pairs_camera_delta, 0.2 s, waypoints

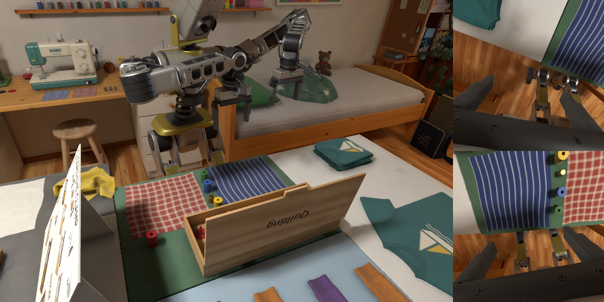R 17 -100 956, -2 85 53, -86 26 -44, 110. L 223 -200 1095, -3 85 53, -86 25 -44, 110. Base. Camera 648, 3 -85 -53

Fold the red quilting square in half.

R: position x=+0 y=+0 z=+0 rotation rx=-0.1 ry=+0.0 rz=+0.1 | L: position x=+0 y=+0 z=+0 rotation rx=-0.1 ry=+0.0 rz=+0.0 | base forward=+0 left=+0 turn_left=-4.5
